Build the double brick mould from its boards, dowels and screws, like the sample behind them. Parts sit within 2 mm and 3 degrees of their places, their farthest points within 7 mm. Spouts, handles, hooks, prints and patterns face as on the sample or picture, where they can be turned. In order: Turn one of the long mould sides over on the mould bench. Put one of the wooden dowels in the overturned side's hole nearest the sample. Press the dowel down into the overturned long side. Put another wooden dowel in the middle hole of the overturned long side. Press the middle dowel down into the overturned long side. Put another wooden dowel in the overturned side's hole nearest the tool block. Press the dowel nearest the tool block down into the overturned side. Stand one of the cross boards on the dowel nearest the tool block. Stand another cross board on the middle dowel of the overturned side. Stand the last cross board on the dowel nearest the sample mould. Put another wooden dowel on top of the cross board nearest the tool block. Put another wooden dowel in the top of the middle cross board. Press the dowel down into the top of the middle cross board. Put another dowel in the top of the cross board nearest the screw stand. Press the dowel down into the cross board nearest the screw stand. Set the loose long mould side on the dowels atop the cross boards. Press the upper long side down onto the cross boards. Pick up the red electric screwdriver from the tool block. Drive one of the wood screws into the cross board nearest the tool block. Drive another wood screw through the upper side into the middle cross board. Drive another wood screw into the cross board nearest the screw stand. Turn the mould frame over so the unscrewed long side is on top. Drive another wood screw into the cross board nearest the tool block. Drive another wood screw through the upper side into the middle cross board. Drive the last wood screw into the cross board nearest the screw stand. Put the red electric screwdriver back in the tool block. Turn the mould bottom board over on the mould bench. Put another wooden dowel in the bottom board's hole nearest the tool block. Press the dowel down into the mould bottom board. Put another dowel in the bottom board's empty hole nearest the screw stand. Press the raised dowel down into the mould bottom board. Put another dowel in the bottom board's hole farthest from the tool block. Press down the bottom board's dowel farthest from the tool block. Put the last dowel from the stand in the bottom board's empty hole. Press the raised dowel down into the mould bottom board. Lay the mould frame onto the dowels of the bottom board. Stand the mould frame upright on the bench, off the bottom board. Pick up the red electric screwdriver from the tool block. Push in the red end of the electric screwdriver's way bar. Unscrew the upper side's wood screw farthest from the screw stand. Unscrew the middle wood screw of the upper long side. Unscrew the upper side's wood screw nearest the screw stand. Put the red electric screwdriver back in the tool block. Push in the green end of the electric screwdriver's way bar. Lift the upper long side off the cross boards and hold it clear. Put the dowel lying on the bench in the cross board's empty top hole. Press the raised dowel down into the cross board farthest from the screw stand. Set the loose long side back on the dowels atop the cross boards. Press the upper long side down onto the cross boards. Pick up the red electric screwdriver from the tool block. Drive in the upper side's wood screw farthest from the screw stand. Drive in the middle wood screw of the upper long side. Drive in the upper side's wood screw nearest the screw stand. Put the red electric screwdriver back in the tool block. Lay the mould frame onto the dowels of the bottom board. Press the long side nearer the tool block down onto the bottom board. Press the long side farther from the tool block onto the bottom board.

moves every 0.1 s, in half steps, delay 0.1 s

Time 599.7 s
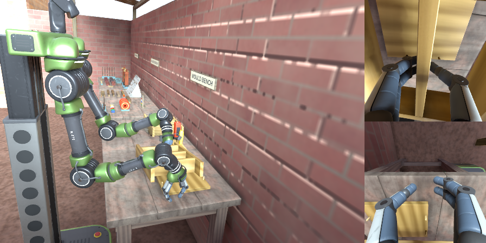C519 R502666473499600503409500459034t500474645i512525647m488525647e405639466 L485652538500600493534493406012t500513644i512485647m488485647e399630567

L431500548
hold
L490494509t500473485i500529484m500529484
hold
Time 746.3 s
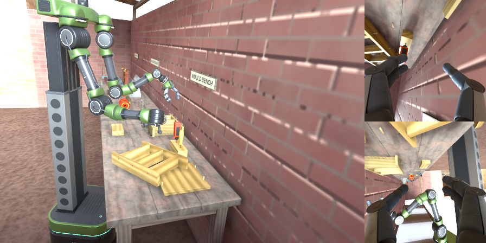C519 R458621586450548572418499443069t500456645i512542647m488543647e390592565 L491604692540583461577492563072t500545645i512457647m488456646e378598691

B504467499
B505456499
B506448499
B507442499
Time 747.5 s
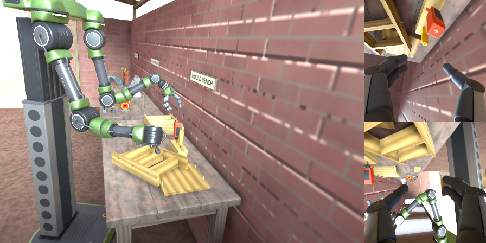C519 R461621519450548572418500443069t500456645i512542647m488543647e393592497 L495604624540583461577492563072t500545645i512457647m488456646e382598623

B502481500
hold
hold
hold
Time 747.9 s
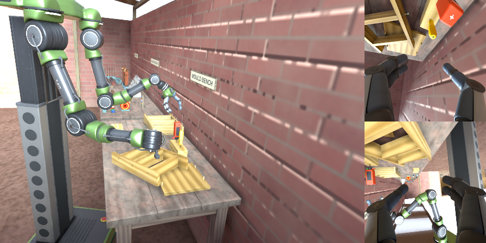C519 R461621512450548572418500443069t500456645i512542647m488543647e393592492 L495604617540583461577492563072t500545645i512457647m488456646e382598618

hold
hold
hold
hold
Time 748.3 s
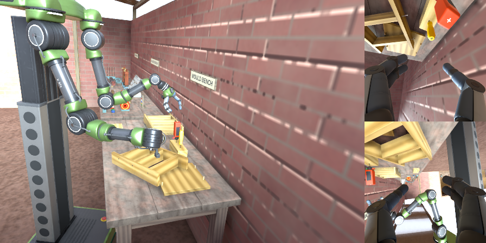C519 R461621514450549572418499443069t500456645i512542647m488543647e393592492 L495604619540583461577492563072t500545645i512457647m488456646e382598618

hold
hold
hold
R499508516499488490500t500508500i500492500m500492500
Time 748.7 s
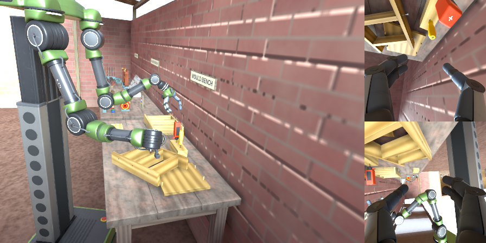C519 R461621513450548572418500443069t500456645i512542647m488543647e393592492 L495604618540583461577492563072t500545645i512457647m488456646e382598618

R498518530499476482500t500512500i500488500m500488500
R498524542498466474500t500512500i500488500m500488500
R499526546496464474500t500504500i500498500m500497500
R499524548496464472500t500510498i500492498m500493499
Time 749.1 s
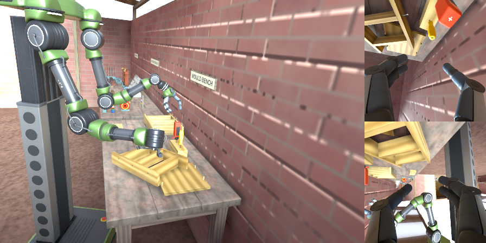C519 R461624518446554564427507432048t500467646i512532647m488532647e396591495 L495604618540583461577492563072t500545645i512457647m488456646e382598618

R499526546498464472500t500503500i500496500m500496500
R497526546498462472500t500509498i500492499m500493499
R497526546498462472500t500520494i500483496m500483496
R497524546498464472500t500504500i500497500m500497500
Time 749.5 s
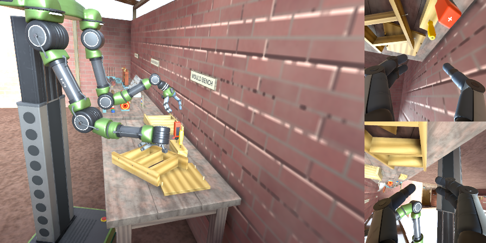C519 R461628525443563552443516419039t500472645i512527646m488528646e398590497 L495604618540583461577492563072t500545645i512457647m488456646e382598618

R499524546498464472500t500495502i500503501m500502501
R499526546496464474500
R497526546496464474500
R497526546498464474500
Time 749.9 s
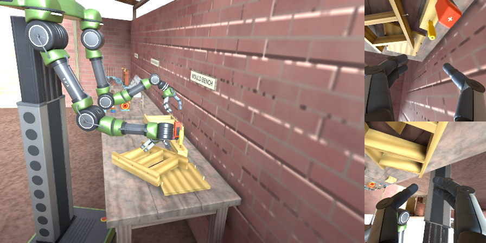C519 R461633532444573539466522409033t500475645i512525646m488525646e400589502 L495604618540583461577492563072t500545645i512457647m488456646e382598618

R497526544498464472500m500501500
R497526544498464472500t500499500i500501500
R495526544498464472500
R495526544498464472500
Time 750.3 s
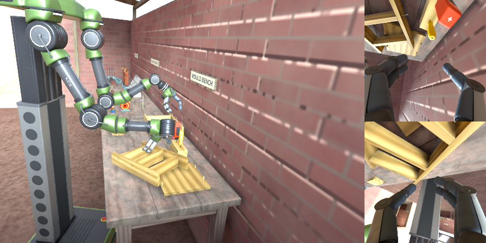C519 R461639541451584524494524403037t500472645i512527647m488527647e401589508 L495604618540583461577492563072t500545645i512457647m488456646e382598618

R495526546498464472500
R497526544498464472500
R497526544498464474500
R495526544496464474500
